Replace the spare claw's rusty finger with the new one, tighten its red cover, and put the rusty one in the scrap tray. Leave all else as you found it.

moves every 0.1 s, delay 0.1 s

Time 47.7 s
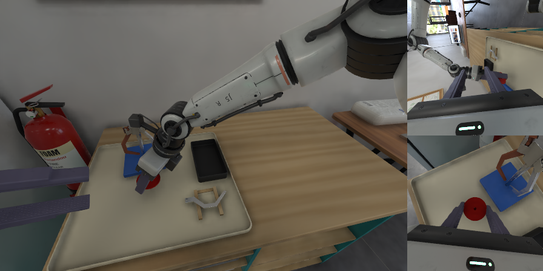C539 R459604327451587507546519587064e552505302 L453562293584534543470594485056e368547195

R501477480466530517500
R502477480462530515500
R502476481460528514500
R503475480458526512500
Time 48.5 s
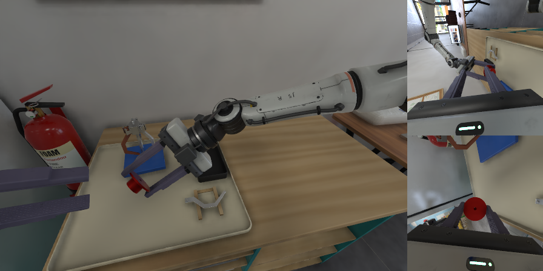C539 R461584310418551474557576468064e581521306 L453562293584534543470594485056e368547195

R505474480450511502500
R505475481450508500500
R505475482453505499500
R504480486462502499500
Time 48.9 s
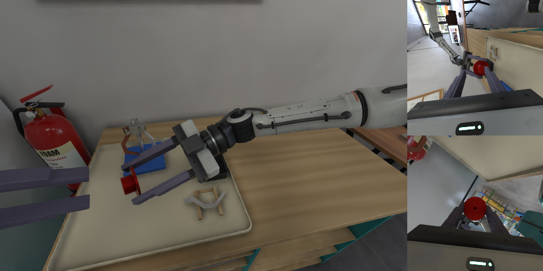C539 R463571301411520458545522414063e589530305 L453562293584534543469594485056e368547195

R503487491474501499500
R501493496487500500500
R500497498496500500500
hold
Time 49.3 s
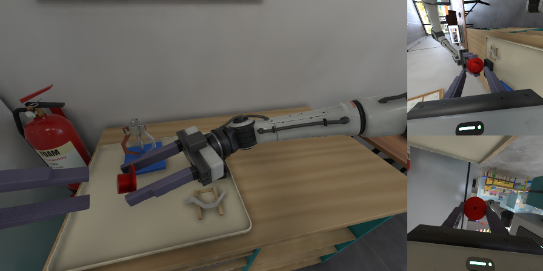C539 R464568298411510455545500411063e590533305 L453562293584534543469594485056e368547195

hold
L503501502499501501500
L507502504499501502500
L513505507499500502500
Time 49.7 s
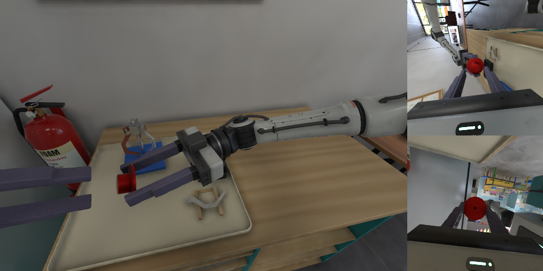C539 R464568298411510455545500411063e590533305 L454562294584536541468593484056e367545198

L517508509499500502500
L519509509
L519508509
L515506507
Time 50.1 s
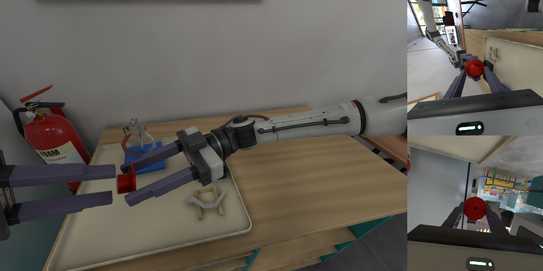C539 R464568298411510455545500411063e590533305 L462565297583538541466593483056e365543205

L509504505
L504503502
hold
L500500500
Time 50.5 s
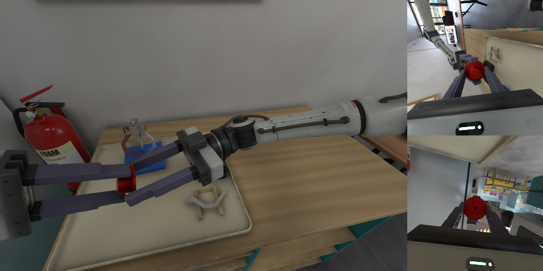C539 R464568298411510455545500411063e590533305 L465567299583538541466593483056e364541211

hold
L500499500500500500460
L500499500500500500460
L500500500500500500460
hold
L500500500500500500465
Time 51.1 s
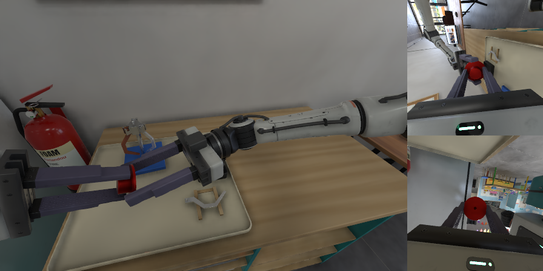C539 R464568298411510455545500411063e590533305 L465567299583538541466593483035e364541211

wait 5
R500500500500500500526
hold
hold
hold
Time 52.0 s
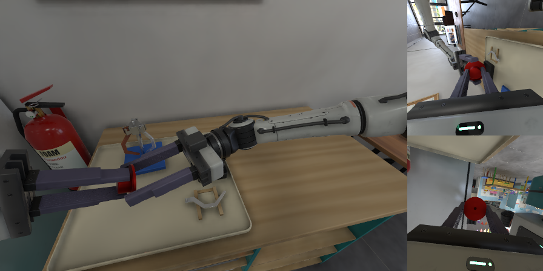C539 R464568298411510455545500411072e590533305 L465567299583538541466593483035e364541211

hold
hold
R502500501 L499499500
R506500503 L496498498
R511499505501500500500 L491499498500500502500
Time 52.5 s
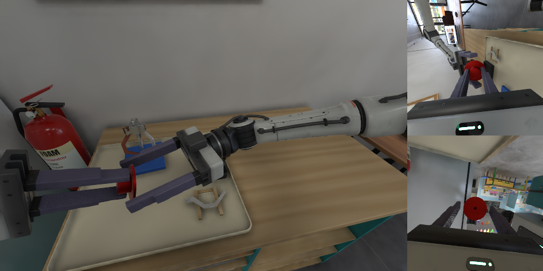C539 R464568298411510455545500411089e590533305 L465567299583538541466593483035e364541211

R517499507503499500500 L485501499499501504500
R520503508510498500500 L479510505498502510500
R519510508522496500500 L473524514496503518500
R518516506534493499500 L469535522495504525500
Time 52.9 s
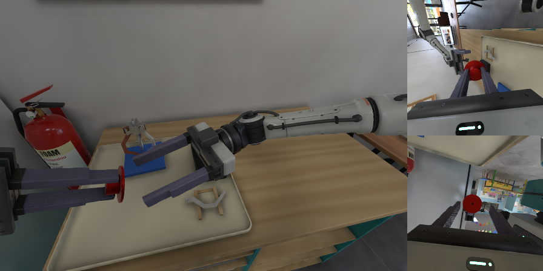C539 R471568301412513455546507411089e594531303 L459569299580545539459589483035e364541209

R517521505543489499500e503477494 L465541526494506530500
R517523504547484498500e500474494 L463543528493507531500
R518524505547480497500e497475495 L463542529492507531500e509482557
R518523505544477497500e494477496 L462542528491508531500e515481558
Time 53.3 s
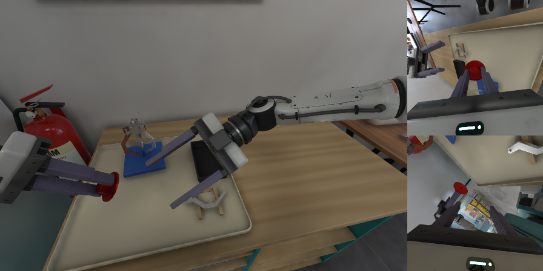C539 R479576304419542458559554440089e596522300 L444586310557577527424563481035e364536229

R518523505542474496500 L461540528491509531500e521483559
R519523505540471494500 L463539526491509529500
R520522505538468493500 L468536523491508525500
R520522505535465492500 L476530517493506519500
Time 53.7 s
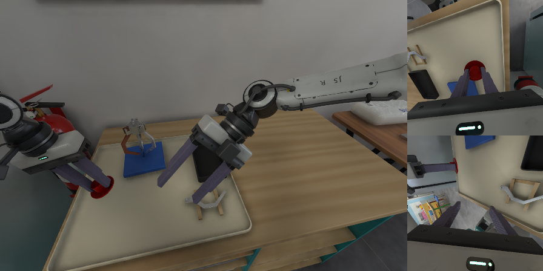C539 R488588306441575469573566520089e592510298 L425606323515599506402515488035e376529259

R520521506532462490500 L486523510496504511500
R520520506529460489500 L493517504498502505500
R521519506526459487500e475484500 L497511501
R521519506522459486500e472485500 L500505500
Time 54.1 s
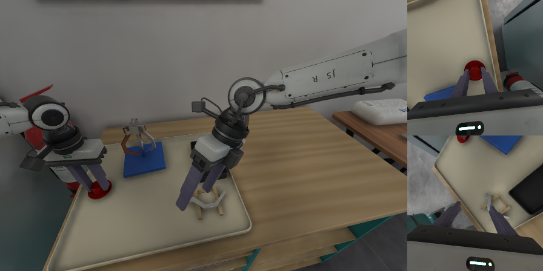C539 R496596309465592481553536577089e585506298 L420614327500600500400500492035e380530266

R520518506518459485500 L501502500
R517515505513464486500
R512510504509474489500
R507505502505486493500
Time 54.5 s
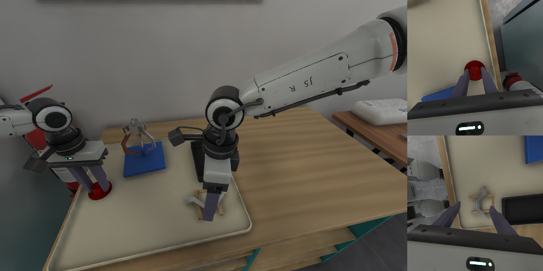C539 R505604311496600497496502600089e572501299 L419615328499600500400499492035e380531266

R503502501501495497500
hold
hold
hold
